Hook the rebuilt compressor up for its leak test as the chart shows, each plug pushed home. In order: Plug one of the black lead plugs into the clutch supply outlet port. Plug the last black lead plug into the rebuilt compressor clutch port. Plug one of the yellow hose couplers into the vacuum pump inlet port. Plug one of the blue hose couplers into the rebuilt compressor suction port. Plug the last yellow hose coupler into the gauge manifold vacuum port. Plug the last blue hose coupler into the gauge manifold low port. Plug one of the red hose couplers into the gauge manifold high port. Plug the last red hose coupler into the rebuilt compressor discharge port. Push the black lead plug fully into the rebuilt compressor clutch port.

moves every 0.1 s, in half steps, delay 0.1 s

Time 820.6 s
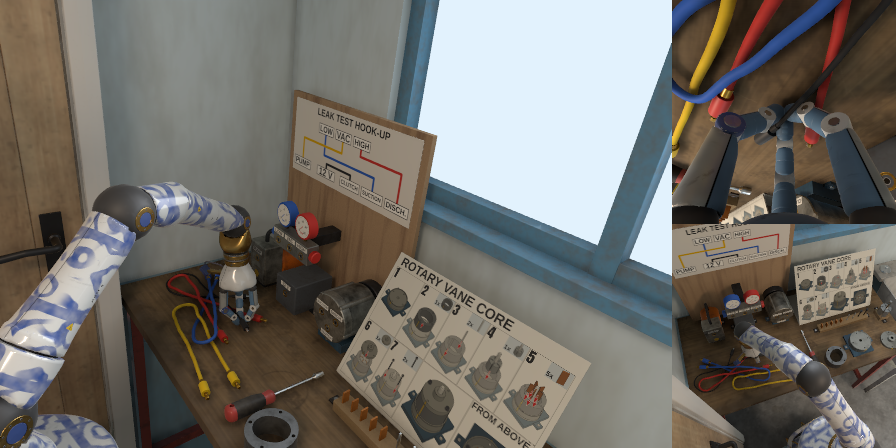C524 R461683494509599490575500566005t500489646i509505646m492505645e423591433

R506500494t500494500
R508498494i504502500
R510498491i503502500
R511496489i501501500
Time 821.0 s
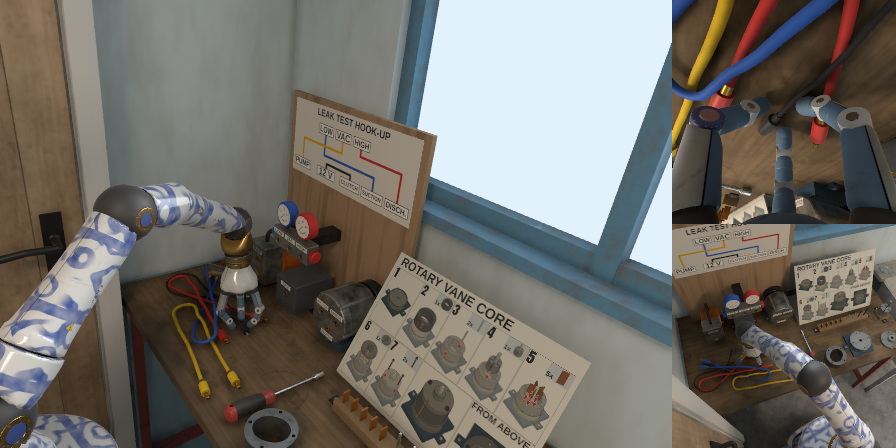C524 R463683493509599490575500566032t500475647i520511647m480512647e423591432

R511496487
R509496487
R506496492
R504496496
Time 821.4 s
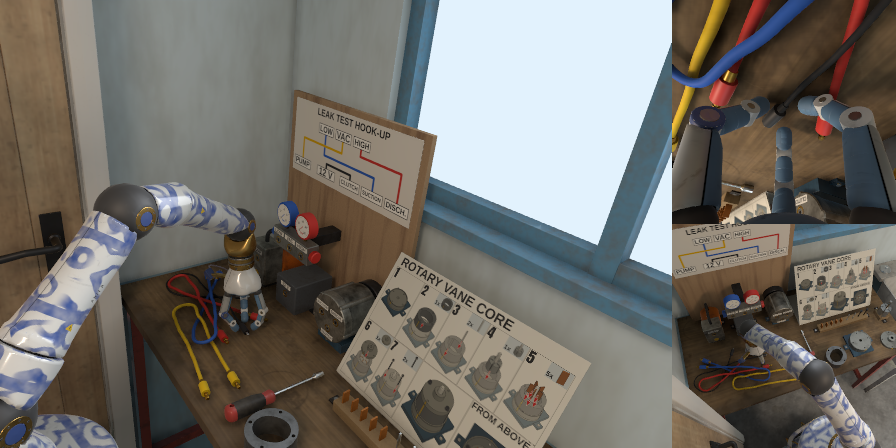C524 R465683490509599490575500566033t500475647i522512647m479512647e424589431

hold
hold
hold
R498502500
R498504500
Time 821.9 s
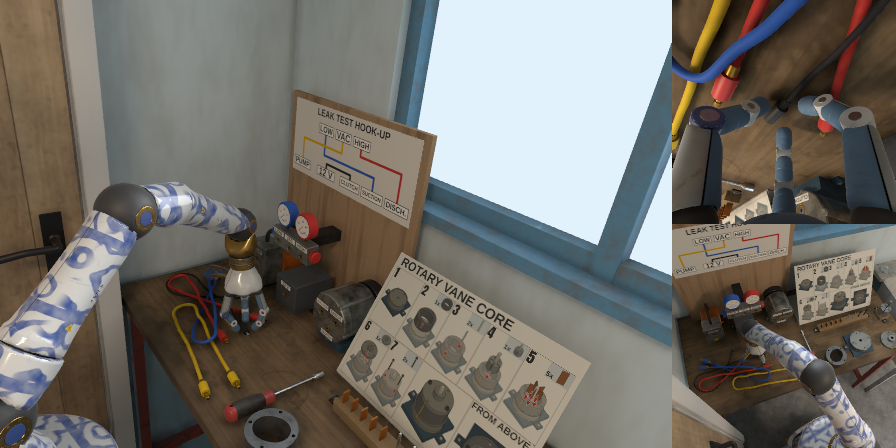C524 R465682490509599490575500566033t500475647i522512647m479512647e424589431

R498506498504498498500
R498504498510494493500
R498502498
R498502500
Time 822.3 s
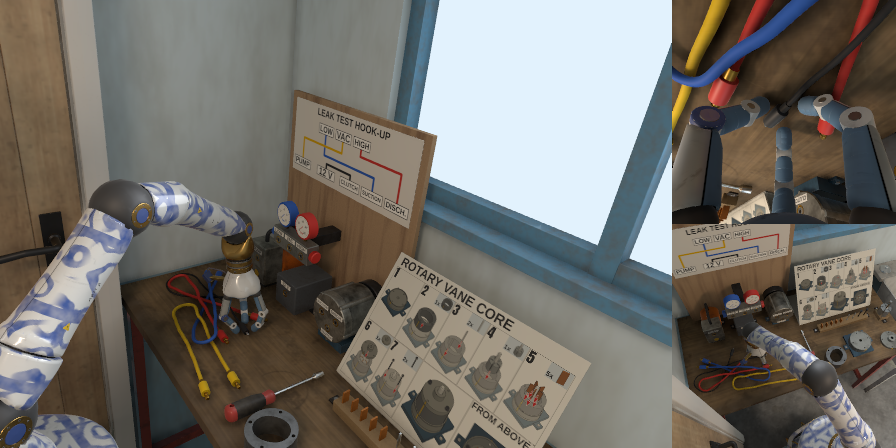C524 R465684490512599494574495568033t500475647i521512647m479512647e423587429

hold
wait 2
Rt500505500i496498500m505497499
hold
R500500498t500505500m505497500
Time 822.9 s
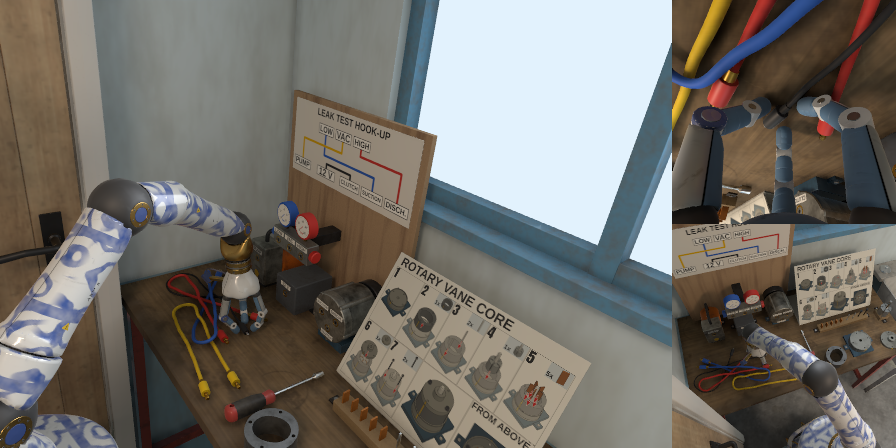C524 R465684490512599494573495568028t500478647i519511646m482511647e423587429

Rt500505500i496498500m504498500
Rt500505500i496498500m504498500
Rt500503500i496497500m500499500
Rt500499500i496497500
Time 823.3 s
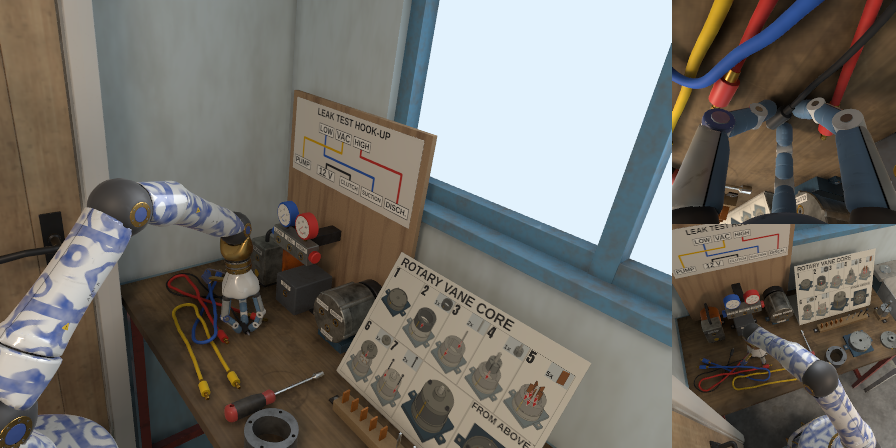C524 R465684490512599494574495568019t500483647i515509646m485509647e423587429

Ri496497500
Rt500506498i497498498m506496497
Rt500511496i493496495m512494494
Rt500512495i491494494m513493494
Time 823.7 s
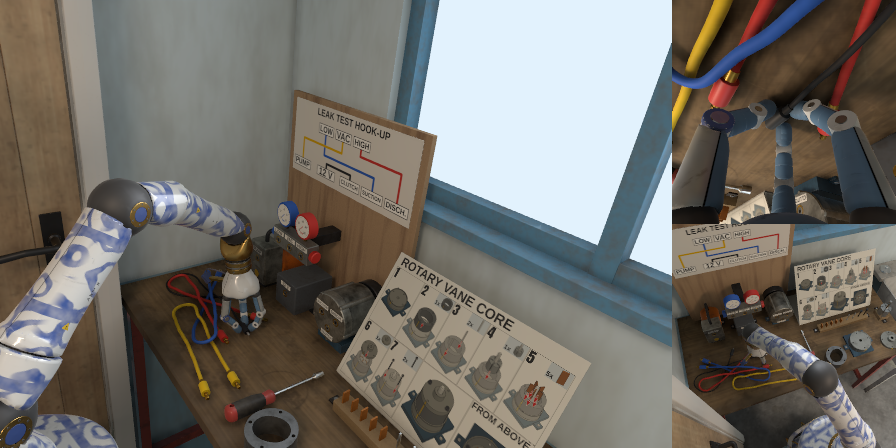C524 R465684490512599494573495568016t500483647i512508646m486508646e423587429

Rt500509496i493495496m508494496
Ri494494496m505493497
hold
hold
hold
